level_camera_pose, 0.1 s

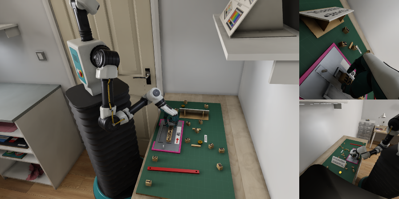R 71 741 884, -7 94 -34, 98 0 -21, 17, tips 15 24 125, 15 69 125, 7 43 71, -10 40 63, -21 40 57. Base. Camera 789, -4 52 85, 100 9 0
R518685471493594466598500479017t500500500i500500500m500500500r500500500l500500500 B500500500

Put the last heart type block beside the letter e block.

R518681472494594466598500481017m500500502r500500501l501500502
